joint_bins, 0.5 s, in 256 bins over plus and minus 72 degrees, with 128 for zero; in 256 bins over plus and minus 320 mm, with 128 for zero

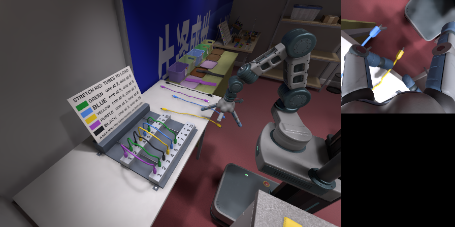R joints 74 -93 15 132 2 28 -72, 407 -65 835, 10 0 -100, 0 100 0, 35, tips 0 -27 131, 123 0 139, 0 27 130, -123 0 139. Torso joints 559. Base. Camera 326 731 1515, 37 -66 -66, -87 -49 1

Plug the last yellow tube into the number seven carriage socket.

128 128 128 128 128 128 128 255 128 105 136 118 128 134 128 151 136 138 128 134 128 128 128 128
